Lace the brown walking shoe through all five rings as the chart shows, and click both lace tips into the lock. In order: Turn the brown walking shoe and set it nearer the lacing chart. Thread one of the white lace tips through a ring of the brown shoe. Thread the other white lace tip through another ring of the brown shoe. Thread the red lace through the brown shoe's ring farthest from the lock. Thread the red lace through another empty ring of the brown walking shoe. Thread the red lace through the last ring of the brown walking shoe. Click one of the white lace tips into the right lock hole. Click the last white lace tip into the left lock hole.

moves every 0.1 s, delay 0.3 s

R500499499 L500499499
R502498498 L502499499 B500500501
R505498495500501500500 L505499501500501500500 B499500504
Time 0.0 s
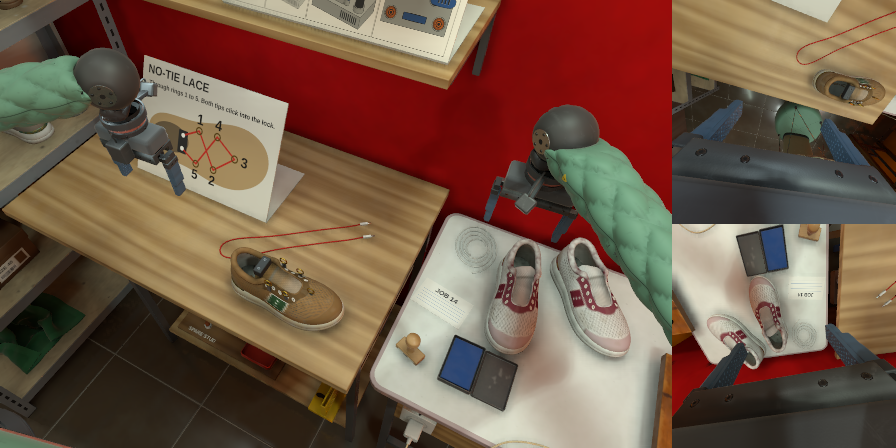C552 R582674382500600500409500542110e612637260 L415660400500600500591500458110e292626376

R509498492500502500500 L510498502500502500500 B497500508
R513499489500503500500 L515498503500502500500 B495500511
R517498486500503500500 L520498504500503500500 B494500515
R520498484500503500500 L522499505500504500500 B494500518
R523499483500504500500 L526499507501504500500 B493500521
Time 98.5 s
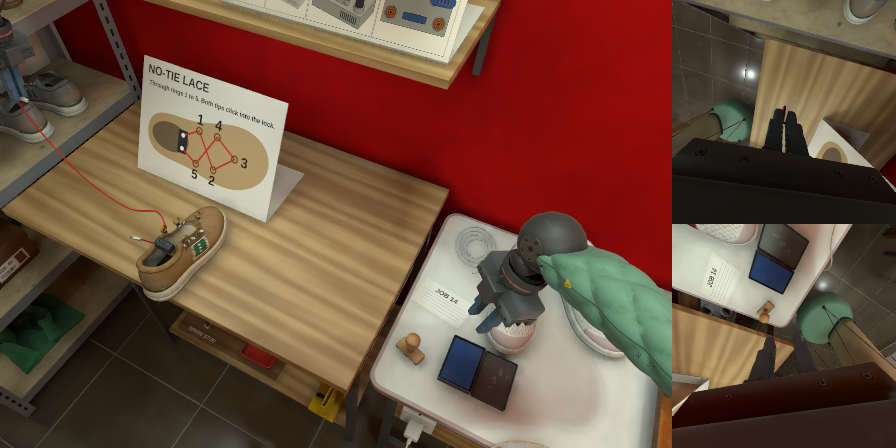C552 R558688342475597495520500402025e618615227 L323664467490598482544520587006e274602362

hold
hold
hold
hold
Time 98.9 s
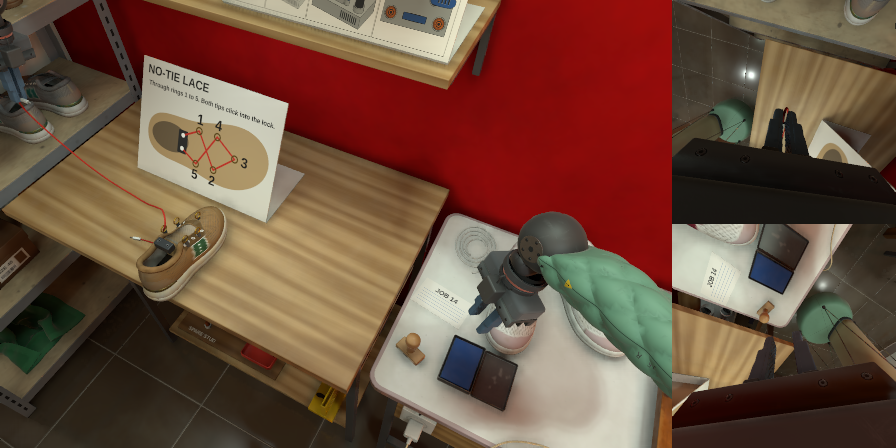C552 R558688342474597495520500402025e618615227 L323664467490598482544520587006e274602362

hold
L500498498
hold
L500498499
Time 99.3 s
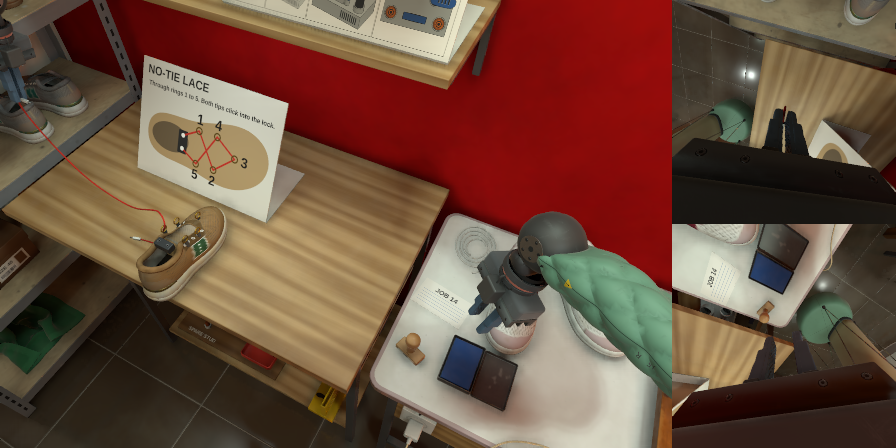C552 R558688342474597495520500402025e618615227 L323664467490598482544521587006e274602362

hold
hold
hold
hold
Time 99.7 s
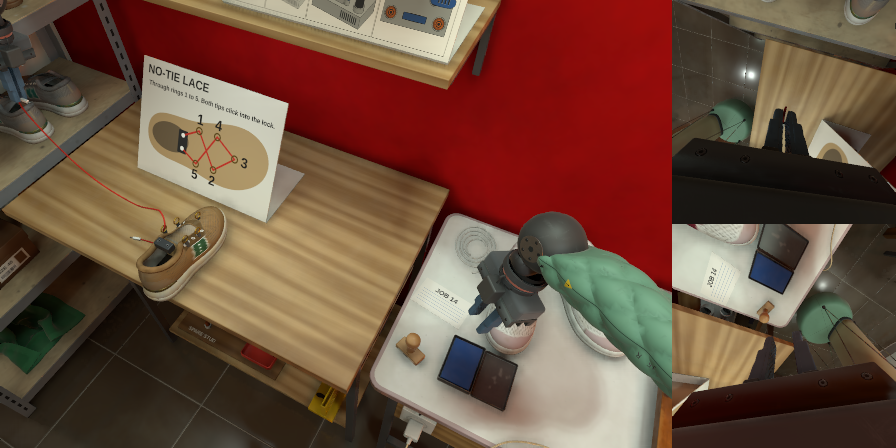C552 R558688342474597495520500402025e618615227 L323664467490598482544520587006e274602362

hold
hold
L499507498499500500500
L498516497498500501500
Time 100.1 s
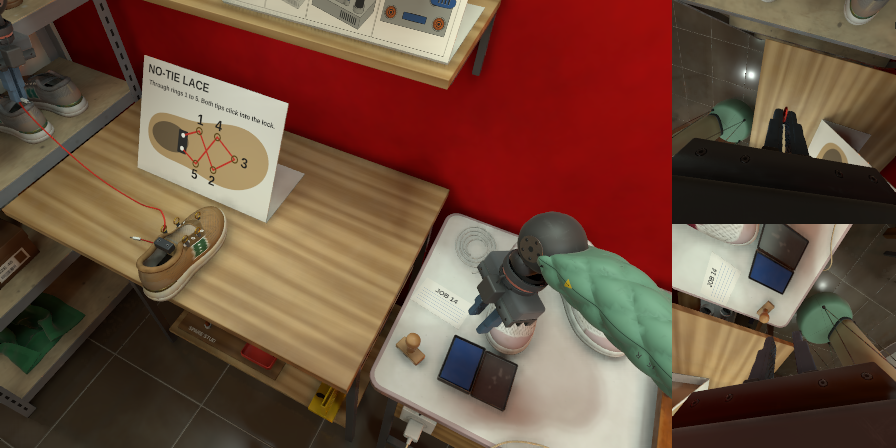C552 R558688342474597495520500402025e618615227 L323664467490598482544521587006e274602362

L496529496497500502500e510510511
L494538496496500502500e511510511
L493548494495500503500
L494553492495500503500
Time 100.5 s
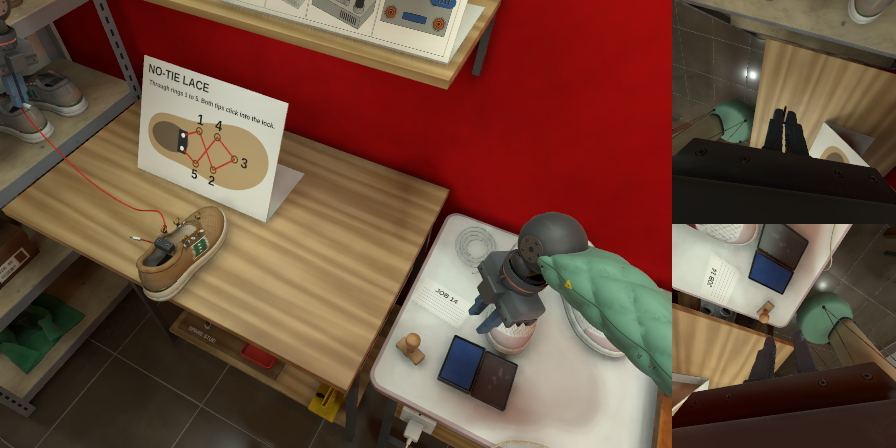C552 R558688342474597495520500402025e618615227 L323669467489597480544523587006e274603362

L496555491495500503500
L497554490496500502500e514520514
L499549490496500502500
L500539490497500502500
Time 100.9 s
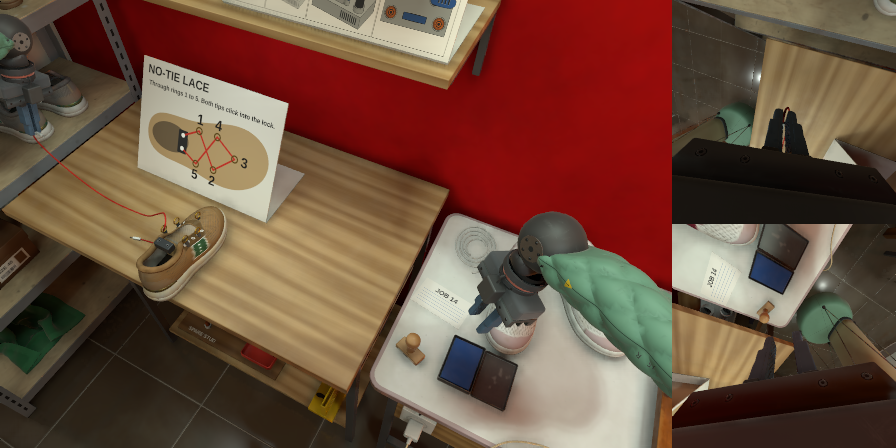C552 R558688342474597495520500402025e618616227 L320689464485595473543531585006e277609365

L501528492
L500517495499500501500
L500507497
L500502498
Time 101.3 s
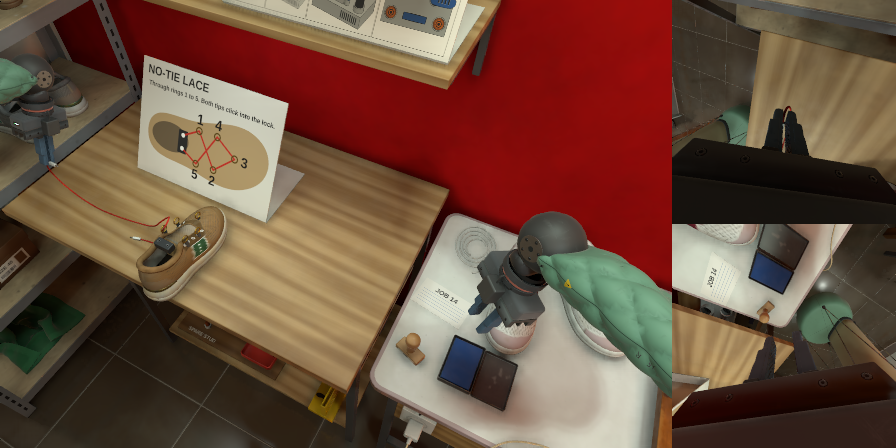C552 R558688342475597495520500402025e618615227 L320709461482593468542537583006e280616368

hold
hold
L507497496
L516495491
L527493486500499500500e508497506
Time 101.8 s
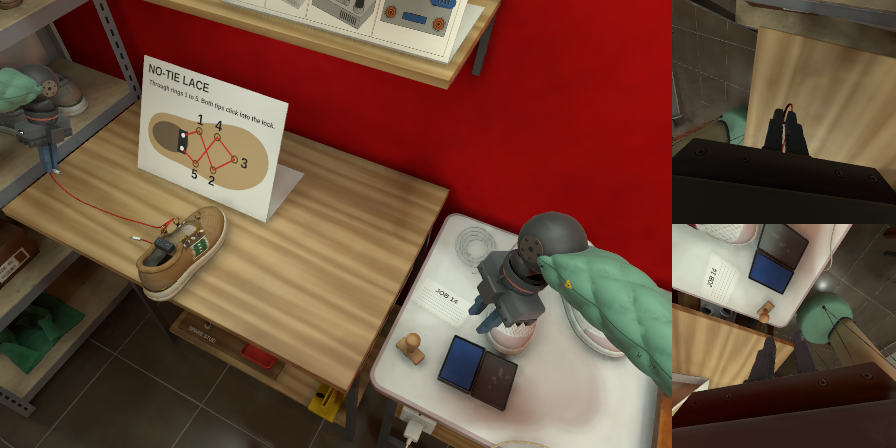C552 R558688342474597495520500402025e618615227 L320712460482593467542537583006e280618369

L535492481500498500500e508495506
L544490478500498500500e511496509
L549489475500498500500e511496508
L552489473500498501500
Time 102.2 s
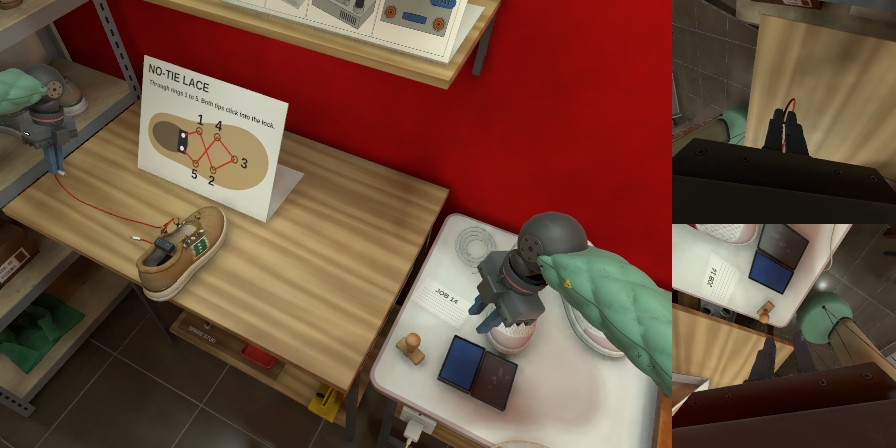C552 R558688342475597495520500402025e618616227 L326711457482593467541537583006e280618369

L553489471500497501500
L551488471500496500500
L549490468499495499500e512498509
L549490466499494498500e512497509
